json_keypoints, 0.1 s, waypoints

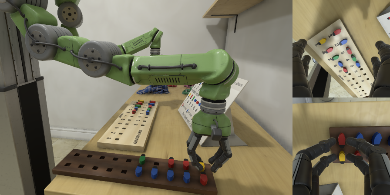R 627 -372 78, 0 0 -100, -99 17 0, 18, tips 19 -17 146, 18 17 146, -18 17 146, -18 -17 146. L 521 314 187, 0 0 -100, 73 -68 0, 126, tips 18 74 147, 18 -74 147, -18 -74 147, -18 74 147. Base. Camera 457 -802 379, 1 96 -27, 100 -1 1
{"right": {"points": [627.5, -371.8, 198.0, 646.0, -375.1, 78.0, 608.6, -368.7, 78.1], "thumb": [18.7, -16.8, 146.3], "index": [18.4, 17.1, 146.2], "middle": [-18.4, 17.2, 146.2], "ring": [-18.4, -17.3, 146.4]}, "left": {"points": [520.3, 314.5, 307.4, 573.9, 264.0, 187.7, 467.1, 363.8, 187.0], "thumb": [18.4, 74.0, 146.6], "index": [18.4, -74.1, 146.5], "middle": [-18.4, -74.1, 146.5], "ring": [-18.4, 74.1, 146.5]}, "base": [0.0, 0.0, 0.000]}

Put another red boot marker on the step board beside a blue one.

{"right": {"points": [627.0, -373.5, 197.6, 645.9, -376.7, 77.6, 607.6, -370.1, 77.6], "thumb": [18.7, -16.9, 146.3], "middle": [-18.4, 17.3, 146.2], "ring": [-18.4, -17.2, 146.4]}, "left": {"points": [520.8, 312.3, 308.1, 573.3, 262.0, 187.9, 467.2, 362.5, 188.4]}, "base": [-0.2, -0.8, 0.000]}
